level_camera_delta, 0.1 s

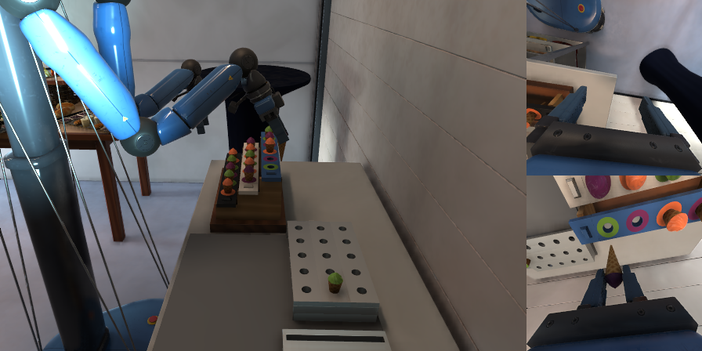R 59 365 1009, 48 88 -1, 1 1 100, 31. L -231 490 1450, 15 99 0, 1 -1 100, 94. Base. Camera 638, 1 44 90, 100 -1 0

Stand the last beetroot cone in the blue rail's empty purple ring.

R478497544500500501499 L500500500 B500500500
